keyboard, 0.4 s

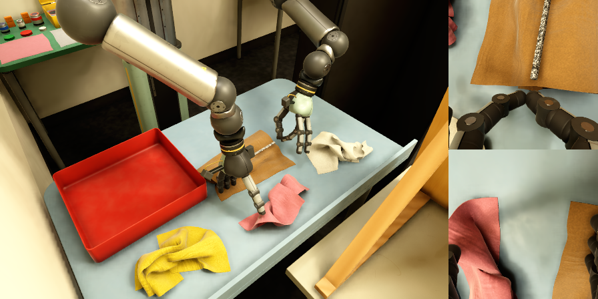R 39 675 501, 17 96 -24, -57 30 76, 126, tips 0 -75 145, 23 74 147, 0 74 146, -23 74 147. L 175 657 716, -36 87 -33, -64 4 77, 0, tips 0 11 145, 23 -82 143, 0 -4 146, -23 -82 143. Base. Camera 714, -1 70 71, 100 2 0

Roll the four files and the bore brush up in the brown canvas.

R> index 0 0 -1 ring 0 0 -1 L> d6 r10 s17 i8 q9 l2 z35 thumb 0 11 0 index 0 -13 -9 middle 0 -16 1 ring 0 -14 -10
